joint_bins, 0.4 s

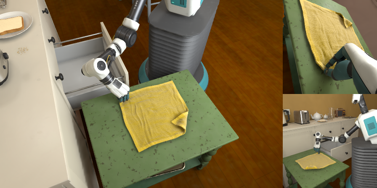R joints 60 4 59 -139 100 89, 613 -61 552, 1 1 -100, -10 100 1, 0, tips 15 37 125, 16 53 126, 6 44 69, -10 41 61, -21 40 56. Torso joints 81. Camera 1096 311 1383, -53 -29 -80, -48 88 0

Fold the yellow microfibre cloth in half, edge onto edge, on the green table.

135 136 128 136 138 129 1 128 128 128 128 128 128 128 128 128 128 128 128 128 128 128 128
